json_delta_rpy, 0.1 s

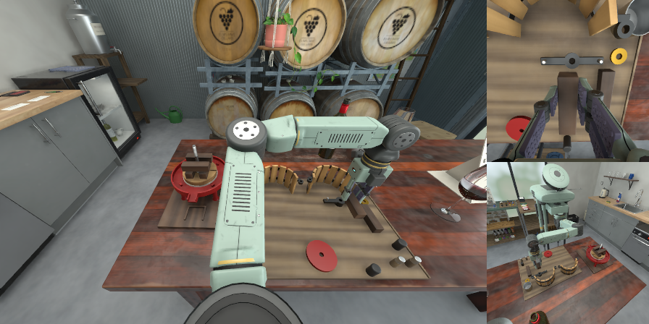R 592 -371 109, 0 -1 -100, -2 -100 1, 27. Base. Head 0 40. Camera 241 0 555, 77 0 -64, 0 -100 0

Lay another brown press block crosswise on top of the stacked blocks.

{"arm": {"position": {"x": 7.3, "y": 23.2, "z": 11.0}, "grip": 0.13}}
